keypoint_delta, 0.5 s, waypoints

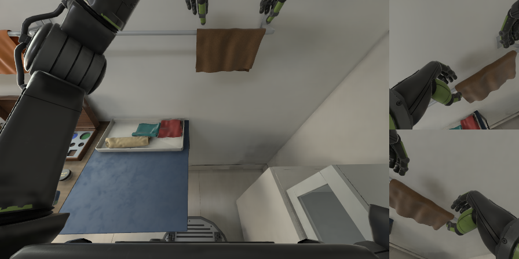R 214 61 510, -9 96 28, -6 -29 96, 36, tips 15 21 124, 21 72 125, 4 73 125, -13 73 122, -27 75 110. L 26 64 511, 15 95 28, -5 29 -96, 36, tips 15 -21 124, 21 -73 125, 4 -72 125, -12 -73 122, -27 -75 109. Base. Head 0 49. Camera 1437, 0 75 66, 100 0 0

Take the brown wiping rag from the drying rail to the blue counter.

R496510539505501481505510483t500500500i500500500r500500500l500500500 L498510538502501476502507487t500500500i500500500m500500500r500500500l500500500 B500500500
